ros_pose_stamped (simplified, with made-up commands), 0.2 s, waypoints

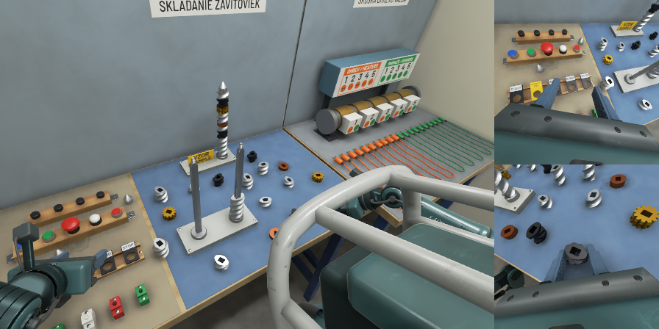R 413 -350 20, 62 45 -64, 59 -81 0, 39. L 452 296 144, 70 -28 -66, -37 -93 0, 62. Base. Camera 61 175 651, 65 -41 -64, -48 -87 7
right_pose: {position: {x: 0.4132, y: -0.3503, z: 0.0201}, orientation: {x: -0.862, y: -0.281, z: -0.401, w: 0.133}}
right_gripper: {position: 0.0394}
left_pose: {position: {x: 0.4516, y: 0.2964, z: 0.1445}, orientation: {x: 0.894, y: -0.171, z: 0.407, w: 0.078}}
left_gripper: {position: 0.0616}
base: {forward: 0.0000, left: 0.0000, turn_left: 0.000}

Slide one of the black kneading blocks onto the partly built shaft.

right_pose: {position: {x: 0.4133, y: -0.3503, z: 0.0203}, orientation: {x: -0.862, y: -0.280, z: -0.402, w: 0.132}}
right_gripper: {position: 0.0015}
